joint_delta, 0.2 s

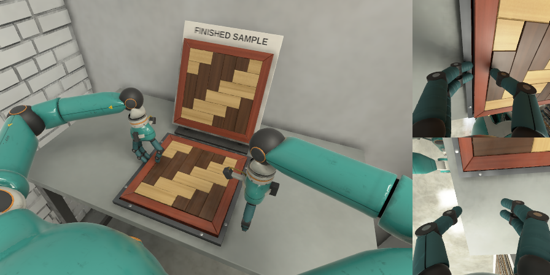R joints 148 89 -106 133 115 -81 68, 364 -225 122, 0 0 -100, 100 -2 0, 70, tips 0 -44 145, 12 43 146, -12 43 147. L joints 95 66 -59 102 -81 88 -32, 499 158 35, -6 -20 -98, 0 -98 20, 31, tips 0 25 145, 12 -23 147, -12 -23 147. Torso joints 401. Base. Camera -4 -226 680, 71 25 -66, 36 -93 3

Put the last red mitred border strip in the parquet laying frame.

R499500500499499500500501t500500500i500500500m500501500 L506501502498505506501504t500502500i500498500m500498500
